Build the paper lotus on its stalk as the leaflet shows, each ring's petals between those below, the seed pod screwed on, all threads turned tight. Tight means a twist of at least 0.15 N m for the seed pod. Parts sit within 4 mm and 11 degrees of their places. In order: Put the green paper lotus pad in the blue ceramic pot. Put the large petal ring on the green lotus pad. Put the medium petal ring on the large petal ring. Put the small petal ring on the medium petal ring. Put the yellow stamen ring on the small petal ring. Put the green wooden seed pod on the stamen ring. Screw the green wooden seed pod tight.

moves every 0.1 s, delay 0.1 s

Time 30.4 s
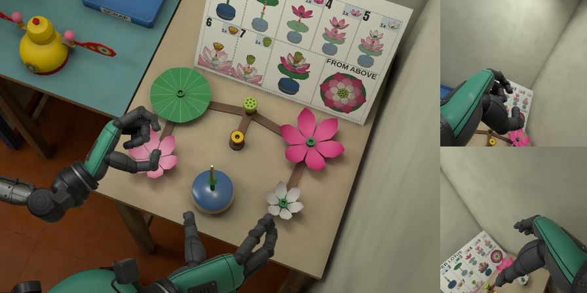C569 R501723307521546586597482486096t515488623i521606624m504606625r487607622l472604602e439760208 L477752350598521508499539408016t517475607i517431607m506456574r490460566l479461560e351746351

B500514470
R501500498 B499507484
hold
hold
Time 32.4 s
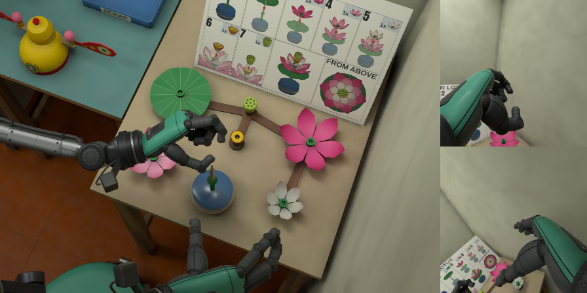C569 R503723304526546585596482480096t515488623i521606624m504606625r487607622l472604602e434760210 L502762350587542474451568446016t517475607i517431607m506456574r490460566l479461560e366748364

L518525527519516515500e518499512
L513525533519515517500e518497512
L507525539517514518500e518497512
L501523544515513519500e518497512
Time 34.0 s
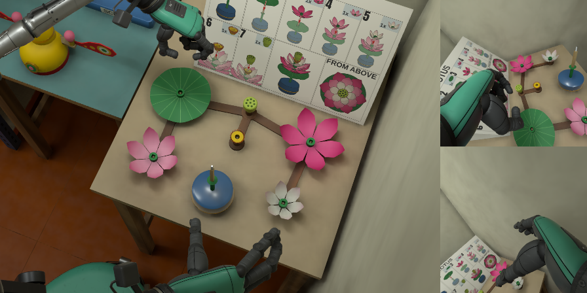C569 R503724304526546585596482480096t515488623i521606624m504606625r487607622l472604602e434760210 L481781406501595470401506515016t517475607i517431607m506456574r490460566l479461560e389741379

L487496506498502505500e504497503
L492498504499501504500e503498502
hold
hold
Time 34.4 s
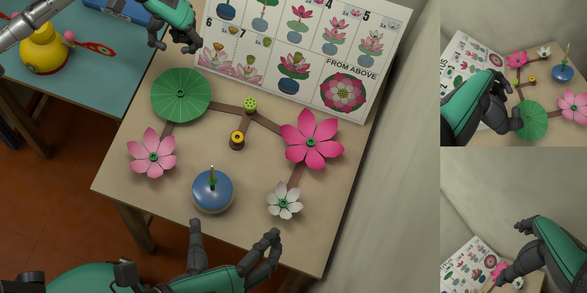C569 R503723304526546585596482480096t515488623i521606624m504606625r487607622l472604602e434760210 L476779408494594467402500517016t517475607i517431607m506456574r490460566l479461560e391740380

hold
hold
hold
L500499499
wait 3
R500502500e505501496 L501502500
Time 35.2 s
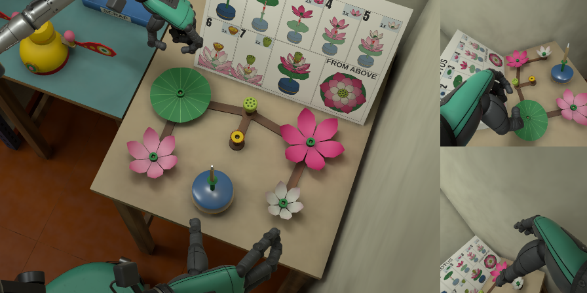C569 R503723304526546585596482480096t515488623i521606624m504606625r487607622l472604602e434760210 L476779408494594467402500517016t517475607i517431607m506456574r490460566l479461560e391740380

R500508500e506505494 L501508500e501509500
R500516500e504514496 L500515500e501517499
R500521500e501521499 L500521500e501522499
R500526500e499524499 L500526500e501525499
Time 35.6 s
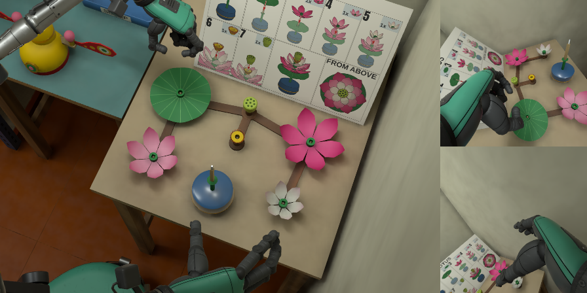C569 R503730304526546585596482480096t515488623i521606624m504606625r487607622l472604602e435765208 L476785408494594467402500518016t517475607i517431607m506456574r490460566l479461560e391746379

R500525500e499524500 L500526500e501524499
R500523500e500523501 L500522500e501523500
R500521500e501523501 L500520500e501522500
R500521500e502523501 L500520500e501523500
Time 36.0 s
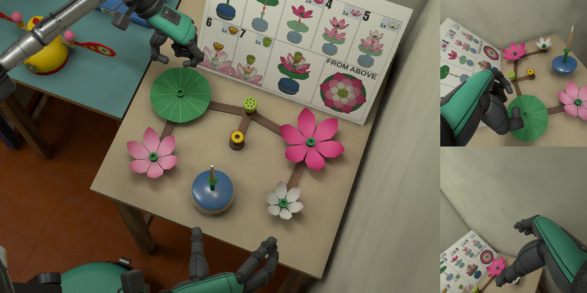C569 R503740305526546585596482480096t515488623i521606624m504606625r487607622l472604602e435775208 L477796408494594467402500518016t517475607i517431607m506456574r490460566l479461560e392756379

R500522500e501523501 L500523500e501523500
R500521500e502523502 L500521500e500523500
R500521500e503523500 L500521500e500523500
R500521500e507521497 L500521500e501523500
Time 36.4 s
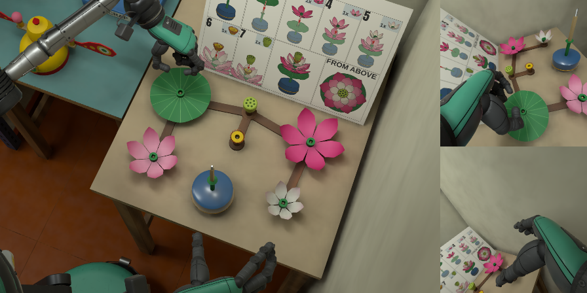C569 R503749305526546585596482480096t515488623i521606624m504606625r487607622l472604602e436784208 L477805408494594467402500518016t517475607i517431607m506456574r490460566l479461560e392765379

R500521499e507521497 L500521500e501523500
R500520499e505522499 L500520500e501523500
R500520500e504523501 L500520499e500523500
R500516500e506522503 L500516499e500522501
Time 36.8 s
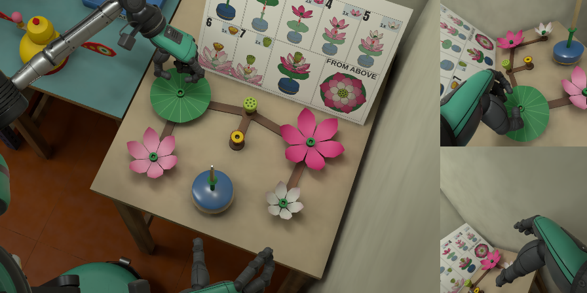C569 R503758304526546585596482480096t515488623i521606624m504606625r487607622l472604602e438794207 L477814408494594467402500518016t517475607i517431607m506456574r490460566l479461560e392775379

R500509500e506518504 L500510500e500517501
R499502500
L500499500
hold
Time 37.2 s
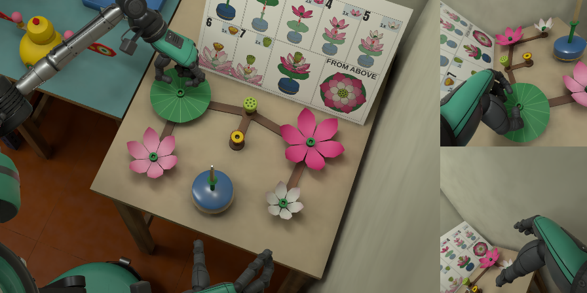C569 R503760305526545585596482480096t515488623i521606624m504606625r487607622l472604602e440798208 L477816408494594467402500517016t517475607i517431607m506456574r490460566l479461560e392780379

hold
hold
L501512500499500500500
L501522499
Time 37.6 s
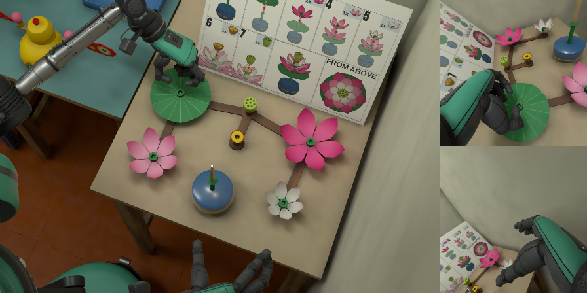C569 R503760304526546585596482480096t515488623i521606624m504606625r487607622l472604602e439798208 L477817408494594467402500517016t517475607i517431607m506456574r490460566l479461560e392780379

L501525499499500499500
L502522499
L501520500
L500516500
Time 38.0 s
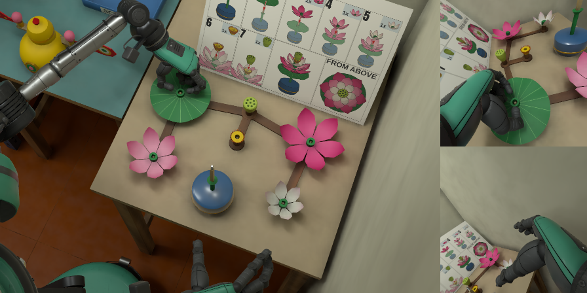C569 R503760304526546585596482480096t515488623i521606624m504606625r487607622l472604602e439798208 L477826408495594466402501518016t517475607i517431607m506456574r490460566l479461560e393781377

L500510500
hold
hold
Lt501497500i500502501
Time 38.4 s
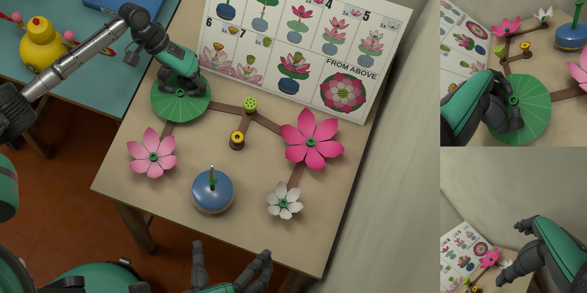C569 R502760304526546585596482480096t515488623i521606624m504606625r487607622l472604602e439798208 L477829408495594466402501517016t517475606i517431607m506456574r490460566l479461560e394782377

Lt500495500i500504501
Lt500495500
Li500505500
Li501505500
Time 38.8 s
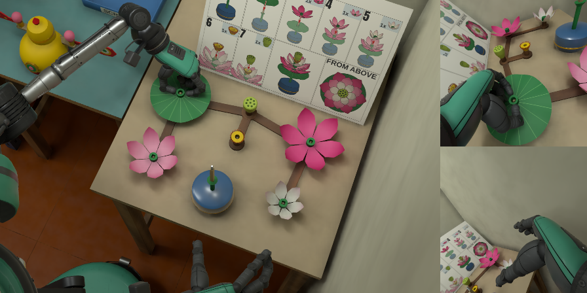C569 R502760304526546585596482480096t515488623i521606624m504606625r487607622l472604602e439798208 L477829408495594466402501517010t518471606i517435608m506456574r490460566l479461560e394782377

Li501505500
Lt499503500i500505500
Lt500501500i500501500
Lt500498500i500502499m500500499r500500499l500500499
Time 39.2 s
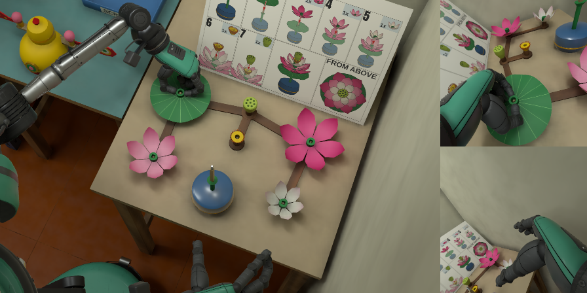C569 R503760304526546585596482480096t515488623i521606624m504606625r487607622l472604602e439798208 L478829408495594466402501517008t518471606i518440607m506456574r490460566l479461560e394782377

Lt500496500m500500497r500500497l501500497
Lt500496499i500503499
Lt500497499i501504499m500500497r500500497l501500497
Lt500497499m500500497r500500497l500500497
hold
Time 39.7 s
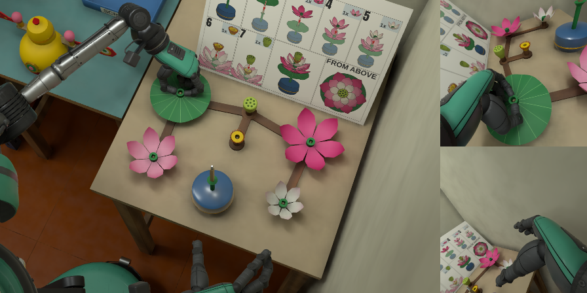C569 R502760304526546585596482480096t515488623i521606624m504606625r487607622l472604602e439798208 L477829408495594466402501517006t518469606i518439608m506456571r490460563l479461556e394782377

Lm500500497r500500497l500499498
L499501499
L500492499m500500497r500499498l500499498
L500480499
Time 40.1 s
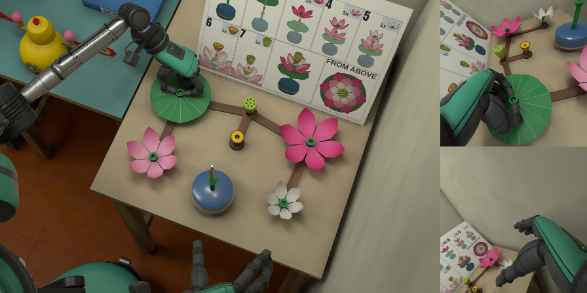C569 R503760304526546585596482480096t515488623i521606624m504606625r487607622l472604602e439798208 L477828408495594466402501517006t518468606i518439608m506456567r490460559l479460553e394782377

L500465500t499499499m500499498r500499499l500499499
L499456500t499500499i500503498m500499500r500499499
L500449500m500500501r500499500l500500501
L500446499m500500502r500500501
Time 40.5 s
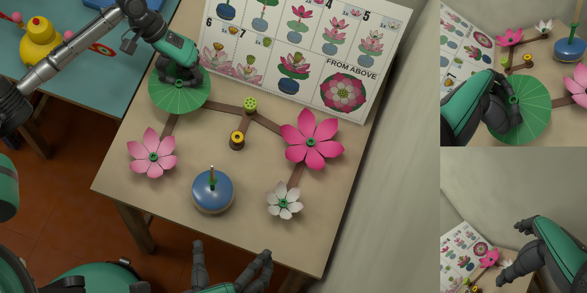C569 R502760304526546585596482480096t515488623i521606624m504606625r487607622l472604602e439798208 L477811408495594466402501517006t518469606i518439608m506456566r490459558l478459553e392779380

L502444496t500499500l501501502
L504446490499501500500t500498500i500504499m500500501
L507452478t500498499l501500500
L510460466i501505498m500500499r500499499
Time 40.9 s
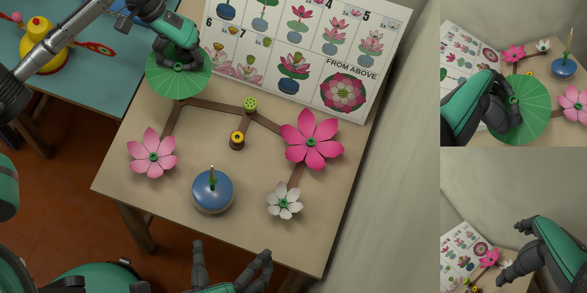C569 R503760305526546585596482480096t515488623i521606624m504606625r487607622l472604602e439798208 L479789404495594466402501518006t518469606i518439608m506456567r490459560l479460554e393774384

L514472456t500497499m500500498l500499499
L516482450r499499498l500499499
L517492447
L517497447m500500499l500500499
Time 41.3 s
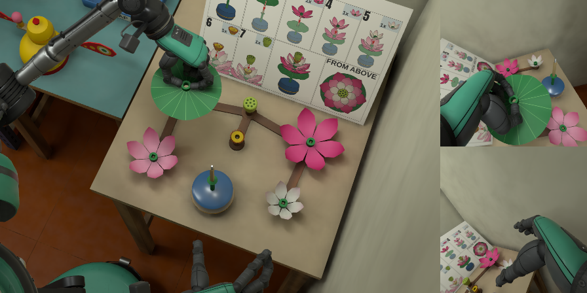C569 R503760304526546585596482480096t515488623i521606624m504606625r487607622l472604602e439798208 L485780384494594466402501518006t518468607i518439608m506456565r490458558l479459553e395776383

L517501447
L517502446
L517502447
L516503450
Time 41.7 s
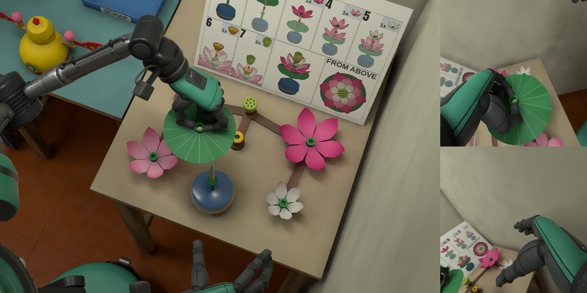C569 R503760304526546585596482480096t515488623i521606624m504606625r487607622l472604602e439798208 L492781362494594466402500518006t518468607i518439608m506456565r490458558l478459552e399778380

L513507461
L508511475
L504509489
Lt500498498
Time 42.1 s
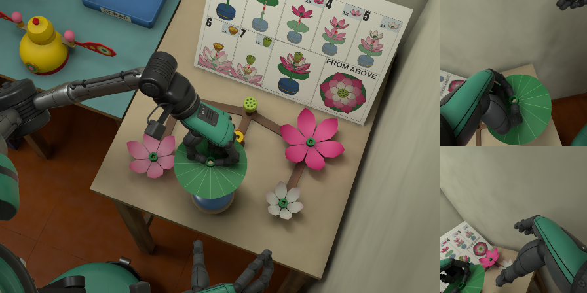C569 R503760304526546585596482480096t515488623i521606624m504606625r487607622l472604602e439798208 L495784350494594466402500519006t518468607i518439608m506456565r490458558l478459552e401780378

L500500500t500499499i500504499m500500502r500500501l501500501
Lr500501502l501501502
Li501504498m500500502
L500500500m500500502
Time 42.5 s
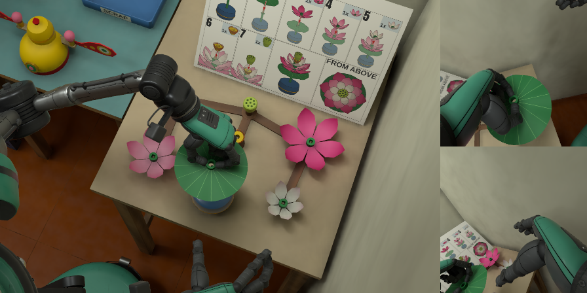C569 R503760304526546585596482480096t515488623i521606624m504606625r487607622l472604602e439798208 L495784350494594466402501518006t518468606i518439609m506456566r490459559l479460554e401781378

hold
L501500501
L501501501
L501506501
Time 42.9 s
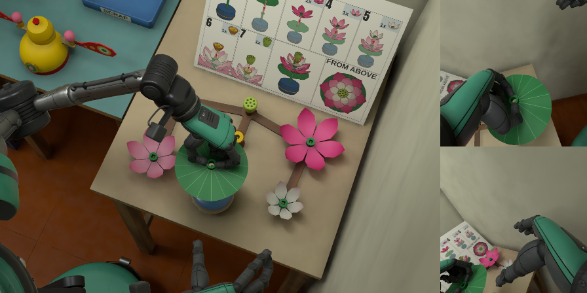C569 R503760304526546585596482480096t515488623i521606624m504606625r487607622l472604602e439798208 L496784350494594466402501518006t518469606i518439608m506456568r490459560l479460554e401781378

L500511500
L499513500
L499514500
L500516501
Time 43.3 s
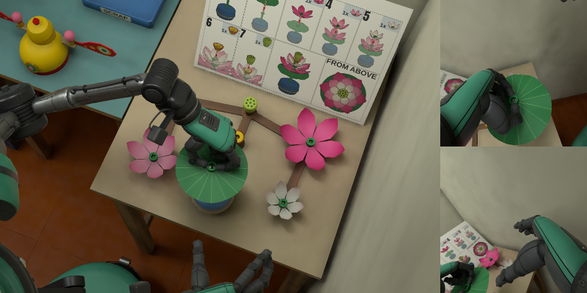C569 R503760304526546585596482480096t515488623i521606624m504606625r487607622l472604602e439798208 L496790350494594466402501518006t518469606i518439608m506456568r490459560l479460554e399782377

L500519500
L500526500
L500531500
L500531500
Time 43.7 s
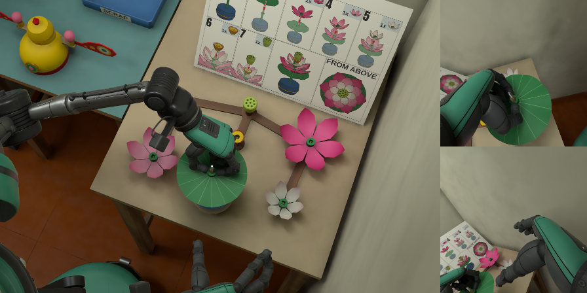C569 R503760304526546585596482480096t515488623i521606624m504606625r487607622l472604602e439798208 L496800350494594466402501518006t518469606i518439608m506456568r490459560l479460554e396784374

L499526500500499499500
L499516500
hold
L500501500
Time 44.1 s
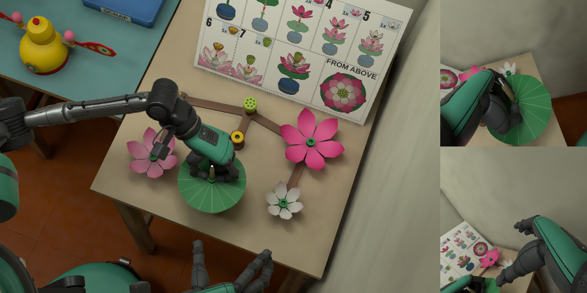C569 R502760304526546585596482480096t515488623i521606624m504606625r487607622l472604602e439798208 L496807350496594465402502518006t518468606i518439608m506456568r490459560l479460554e393786372

hold
Li500503499r500500501
L500500500i500501500r500500501
Lt500501500i500499500r500500499
L500499500t500502500i500499500r500500499
L500498500t500503500i500498500
Lt500503500i500497500
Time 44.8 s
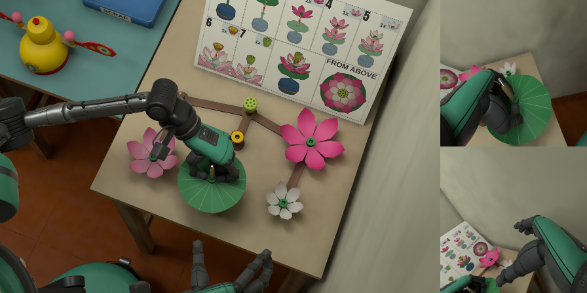C569 R503760304526546585596482480096t515488623i521606624m504606625r487607622l472604602e439798208 L496807350495594466402502518008t518470606i518438608m506456568r490459560l479460554e393786372

Lt499505500i499494500m500500501r500500501l500500501
Li499494499m500500503r500501503l500500502
Lm500500505r500501505l500500503
L500497500
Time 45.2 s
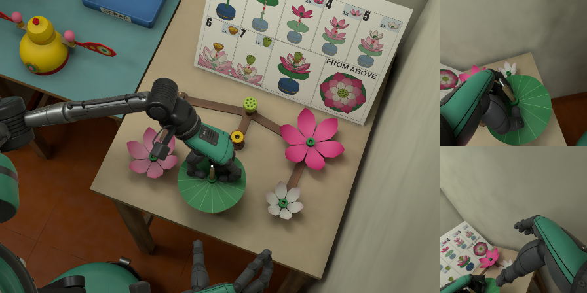C569 R503760304526546585596482480096t515488623i521606624m504606625r487607622l472604602e439798208 L496807350495594466402502518016t517475606i517431608m506456570r490460562l478460556e393786372

L500487500m500500503l500500502e505500501
L500473500r500500502
L500459499l500500501
L501451500t500498500i500502500l501501502
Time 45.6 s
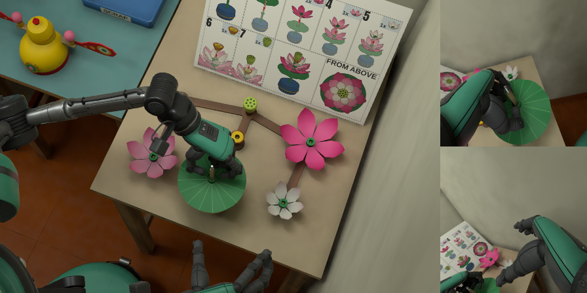C569 R503760304526546585596482480096t515488623i521606624m504606625r487607622l472604602e439798208 L496799350496594466402502517017t517475606i517430607m506456574r490460565l478460558e395786373

L507452503500499500500l501501501
L516459508500498500500
L530475516500497501500t500497499i500502499r500500499
L542489522500496501500t500500501i500501500r500499500
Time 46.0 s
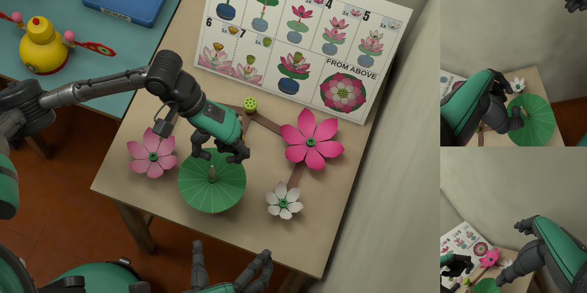C569 R502760304526546585596482480096t515488623i521606624m504606625r487607622l472604602e439798208 L502780353496594466401501515014t517473606i517432607m506456574r490460566l479461559e408778379

L549497526500495500500t500499500i500502500r500500499
L550499526501495499500t500501501i500500501r500500501
L549501526501494499500t500501500
L548503526502494499500i500499500
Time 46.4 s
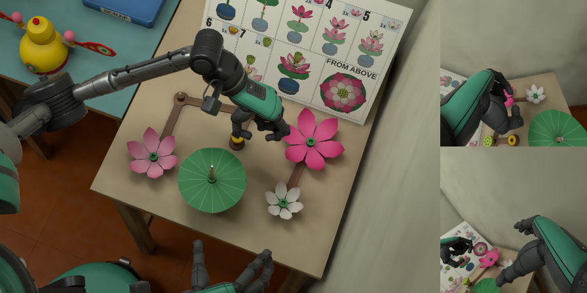C569 R503760305526546585596482480096t515488623i521606624m504606625r487607622l472604602e439798208 L523779364497594466400500508013t517473607i517433608m506456574r490460566l479461559e424772378

L547511525502494499500
L545520523502493499500
L540531520502493500500
L533540517502493500500
